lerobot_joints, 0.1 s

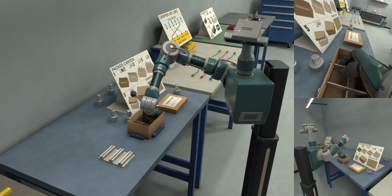R joints 110 13 -130 95 -82 100 24, 512 -137 43, 33 -29 -90, -56 -83 6, 1, tips 15 38 125, 24 53 126, 6 54 125, -10 43 56, -22 42 51. Torso joints 665. Base. Camera 522 1349 878, -1 -90 -43, -100 1 0
{"j1.pos": 109.9, "j2.pos": 13.0, "j3.pos": -130.4, "j4.pos": 95.5, "j5.pos": -81.5, "j6.pos": 100.3, "j7.pos": 23.8, "grip.pos": 1, "thumb_x.pos": 15.3, "thumb_y.pos": 37.6, "thumb_z.pos": 124.6, "index_x.pos": 24.3, "index_y.pos": 53.3, "index_z.pos": 126.2, "middle_x.pos": 5.9, "middle_y.pos": 54.4, "middle_z.pos": 124.8, "ring_x.pos": -9.9, "ring_y.pos": 43.1, "ring_z.pos": 55.6, "little_x.pos": -21.8, "little_y.pos": 41.6, "little_z.pos": 50.7, "t1.pos": 665.0, "forward.pos": 0.0, "left.pos": 0.0, "turn_left.pos": 0.0}

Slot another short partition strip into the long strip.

{"j1.pos": 109.9, "j2.pos": 13.0, "j3.pos": -130.4, "j4.pos": 95.5, "j5.pos": -81.5, "j6.pos": 100.2, "j7.pos": 23.7, "grip.pos": 5, "thumb_x.pos": 15.3, "thumb_y.pos": 36.4, "thumb_z.pos": 124.5, "index_x.pos": 23.6, "index_y.pos": 54.7, "index_z.pos": 126.1, "middle_x.pos": 5.8, "middle_y.pos": 57.3, "middle_z.pos": 124.8, "ring_x.pos": -10.1, "ring_y.pos": 42.9, "ring_z.pos": 55.6, "little_x.pos": -21.4, "little_y.pos": 41.6, "little_z.pos": 50.8, "t1.pos": 664.9, "forward.pos": -0.1, "left.pos": -0.1, "turn_left.pos": 0.0}
